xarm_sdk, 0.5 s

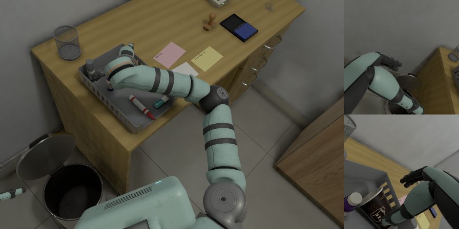R 702 -357 868, 20 -28 -94, 62 -71 34, 74, tips 12 -4 105, 18 83 106, 3 82 106. L 538 116 984, 18 -80 -58, -85 -42 32, 81, tips 13 10 103, 18 -89 104, 3 -89 105. Camera 241 57 1583, 27 -46 -85, -70 -69 15
right.set_servo_cartesian([701.5, -356.7, 868.1, 160.0, 2.1, 40.5])
right.set_gripper_position(777)
right.move_thumb(12.4, -3.8, 104.5)
right.move_index(17.9, 82.6, 105.5)
right.move_middle(3.3, 82.3, 105.6)
left.set_servo_cartesian([538.4, 116.0, 984.2, 150.9, -48.8, -40.6])
left.set_gripper_position(850)
left.move_thumb(12.7, 10.3, 103.3)
left.move_index(17.8, -89.0, 104.3)
left.move_middle(3.4, -89.5, 105.3)

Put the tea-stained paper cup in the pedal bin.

right.set_servo_cartesian([712.4, -372.1, 812.9, 160.3, 1.5, 41.1])
right.set_gripper_position(775)
right.move_thumb(12.5, -3.7, 104.5)
right.move_index(17.9, 82.6, 105.6)
right.move_middle(3.3, 82.5, 105.6)
left.set_servo_cartesian([538.5, 116.0, 984.0, 150.9, -48.8, -40.7])
